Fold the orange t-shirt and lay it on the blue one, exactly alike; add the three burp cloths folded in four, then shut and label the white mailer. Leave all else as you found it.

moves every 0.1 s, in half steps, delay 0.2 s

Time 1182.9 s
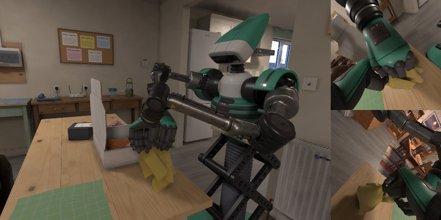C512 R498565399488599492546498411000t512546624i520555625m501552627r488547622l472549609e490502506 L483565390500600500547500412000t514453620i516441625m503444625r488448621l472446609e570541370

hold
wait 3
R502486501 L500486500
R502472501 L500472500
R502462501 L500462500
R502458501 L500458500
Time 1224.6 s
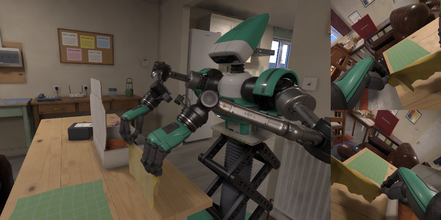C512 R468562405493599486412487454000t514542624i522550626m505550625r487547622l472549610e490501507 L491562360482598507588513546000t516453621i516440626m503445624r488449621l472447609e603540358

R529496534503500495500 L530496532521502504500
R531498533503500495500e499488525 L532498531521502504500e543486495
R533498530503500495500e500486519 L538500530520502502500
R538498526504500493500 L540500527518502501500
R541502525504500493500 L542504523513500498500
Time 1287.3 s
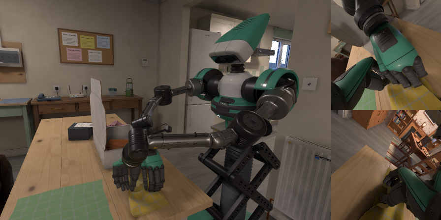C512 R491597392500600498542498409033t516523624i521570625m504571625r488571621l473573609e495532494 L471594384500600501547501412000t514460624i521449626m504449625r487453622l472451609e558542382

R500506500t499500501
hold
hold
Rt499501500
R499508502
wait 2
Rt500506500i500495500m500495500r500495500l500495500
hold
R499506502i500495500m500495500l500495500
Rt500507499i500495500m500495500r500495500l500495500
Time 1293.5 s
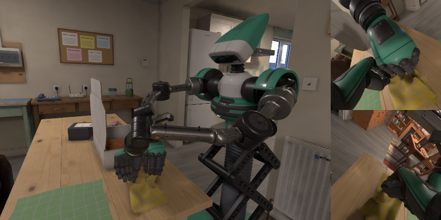C512 R492586395499600498542498409000t515544624i522553626m504548625r488550622l472551610e492526499 L472586384500600501547501412000t514460624i521449626m504449625r487453622l472451609e561542379

Rt500503499
hold
Rt501504499
Rm501499500 L499498502
Rt501503499
hold
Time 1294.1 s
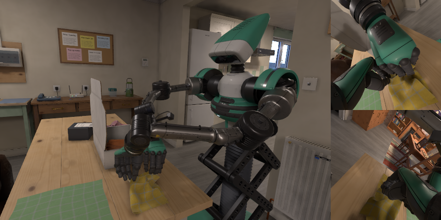C512 R492585395500600498542498409000t513541624i522549625m503550626r488551622l472552610e492526499 L472585384500600501547501412000t514460624i521449626m504449625r487453622l472451609e561542379

Rm500499499
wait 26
Ri501502501
hold
hold
Rt500503499
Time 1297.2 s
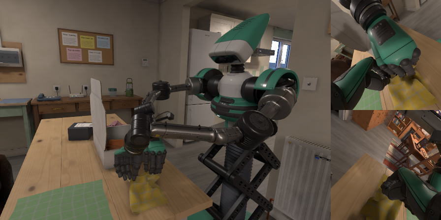C512 R492585395500600498542498409000t513541624i522550626m504550625r488551622l472552610e492526499 L472585384500600501547501412000t514460624i521449626m504449625r487453622l472451609e561541379

hold
Ri499499500
hold
Rt500503499
Rt500504499
R498496503500504500500t500501500i500501500m500501500r500503500l500503500 L502504501
R496494507500512500500t500492501i500509501m500508501r500508500l500509500 L502512501
R495492509500518500500t499483501i500511500m500512501r500512500l500517500e491478515 L502520501
R494488510500520500500t500482500i500516501m500515500r500515500l500513500 L503524502
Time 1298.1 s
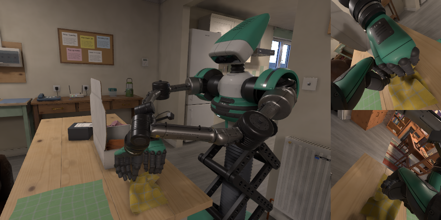C512 R492585395500600498540498408000t513542624i522552626m503551626r488552622l472554610e491526499 L472585385500600501547501412000t514460624i521449626m504449625r487453622l472451609e561542379

R493488512501522498500t500488500i500512500m500512500 L503526502
R493488512501522498500i499507499m500507499l501504499 L503524502
R494488510500520500500t501499500 L502522504
R497492510500518500500 L502518501
R497494505500512500500l500501500 L502512501
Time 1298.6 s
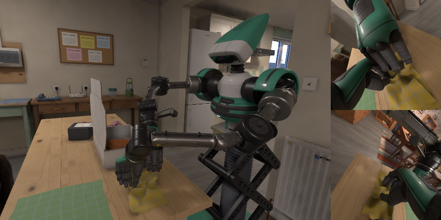C512 R490582398500600498523498403028t513525624i522569626m503568626r488568622l472568609e489520504 L473591385500600501547501412000t514460624i521449626m504448625r487453622l472451609e562544380

Rt501501500m501500500
Ri500499500
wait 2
Lt505470485i498517492m500507496r500498500l500497500
Lt503488495i499501499m500498499r500490501l499491501
Lt502506500i500488501m500489500r500486501l499485501
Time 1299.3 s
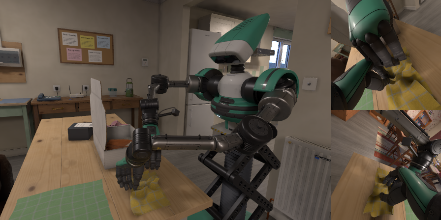C512 R490581399500600498514498401028t515525624i521568625m504568625r488569622l473571609e489518506 L473594385500600501547501412000t514460624i521449626m504448625r487453622l472451609e562546380

Lt502511501i500487500m500488501r500485500l500485500
Lt501515502i500486499m500488501r500490499l501491499
Lt500509501i500494499m500495500l501495499
Lm500499500
Li500501500
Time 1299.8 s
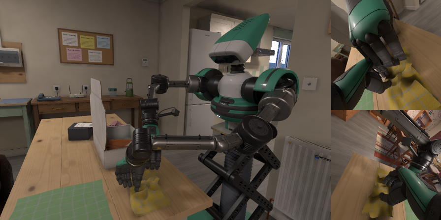C512 R490581399500600498514498401028t515526624i521568625m504568625r488569622l473571609e489518506 L473594385500600501547501412020t515470625i521435625m504435626r487436622l472435609e562546380

Li500501500
L500498500
L500496500
L500494500
L500492500
L502490501
L502484501
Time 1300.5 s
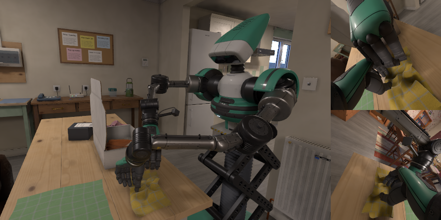C512 R490581399500600498514498401028t515526624i521568625m504568625r488569622l473571609e489518506 L473594385500600501547501412021t515472624i521435625m504435625r487435622l472433609e562545380

L500480500
L500474500
L500472500e503486490
L500478500e502486492
L500490500
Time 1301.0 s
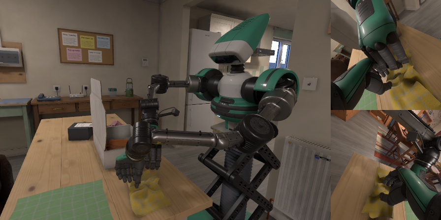C512 R490581399500600498514498401028t515526624i521568625m504568625r488569622l473571609e489518506 L473589385500600501547501412021t515472624i521435625m504435625r487435622l472433609e562544379

hold
hold
R495498504501506498500 L503496495500494500500t500501500i500499500m500499500r500498500l500498500
R489496510501514498500 L506490490500486500500t500503500i500497500m500496500r500496500l500496500
R487494513500516500500 L509488489499482502500
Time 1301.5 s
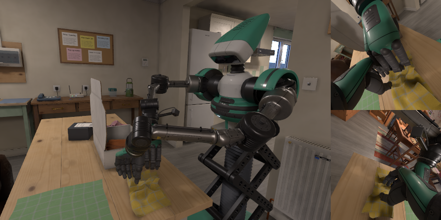C512 R490581399500600498514498401028t515526624i521568625m504568625r488569622l473571609e489518506 L473586385500600501547501412021t515472624i521435625m504435625r487435622l472433609e562542378

R487494513498516499500 L509488489499482502500
R485498514500518500500 L509488489500480500500i500499500
R482498515501520498500e498480511 L510488487500478500500i500499500
R483496513499522497500 L508488486500476500500
R483496513500522500500 L508490486502476501500
